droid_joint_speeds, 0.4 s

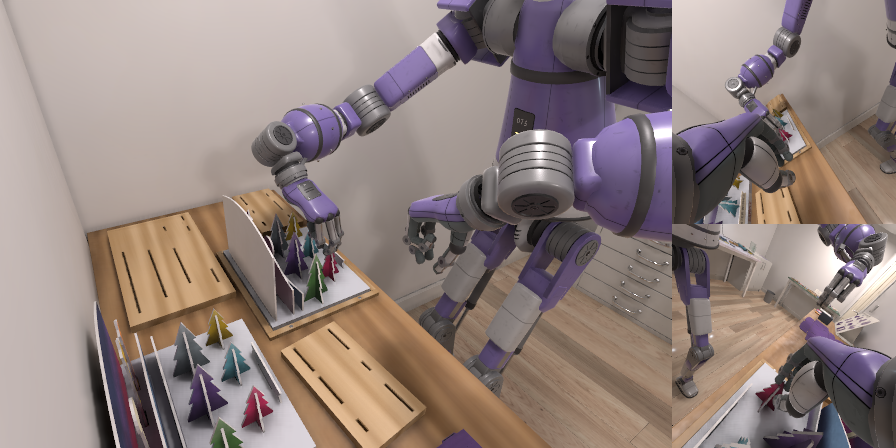R joints 58 20 -45 69 85 -87 -80, 447 -43 886, -8 10 -99, -34 93 12, 13, tips 15 33 124, 24 62 126, 6 60 125, -10 40 66. L joints 76 73 -77 115 109 -51 -53, 372 193 992, 1 -8 -100, -16 98 -8, 13, tips 15 -33 124, 23 -61 126, 6 -61 126, -10 -40 66. Torso joints 508. Base. Camera 697 573 1337, -35 -78 -52, -92 39 3

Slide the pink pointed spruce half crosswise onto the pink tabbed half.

[0.00, 0.10, 0.06, 0.22, 0.02, -0.03, 0.21, 0.86, 0.000, 0.000, 0.000, -0.003, -0.005, -0.001, 0.001, 0.003, 0.001, 0.000, 0.000, 0.000, 0.00, 0.00, 0.00, 0.01, 0.00, 0.00, 0.00, 0.86, 0.000, 0.000, 0.000, 0.000, 0.000, 0.000, 0.000, 0.000, 0.000, 0.000, 0.000, 0.000, 0.000, 0.000, 0.000, 0.000]
